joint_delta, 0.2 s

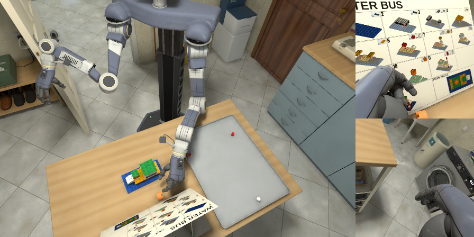R joints -8 64 64 103 -28 -108 -67, 471 -400 1041, 0 0 -100, 100 0 0, 96, tips 15 -12 123, 21 106 124, 4 106 125, -13 107 122, -28 104 102. L joints 30 31 -25 83 13 -52 46, 667 275 964, 50 -40 -77, -76 -62 -17, 28, tips 15 -17 124, 15 -76 125, 6 -44 74, -10 -40 66, -22 -39 60. Torso joints 619. Base. Camera 912 404 1845, -55 -18 -82, -36 93 4

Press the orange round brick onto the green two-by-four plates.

L524481503447589606429499t500500500i500500500m500500500r500500500l500500500 B500500500
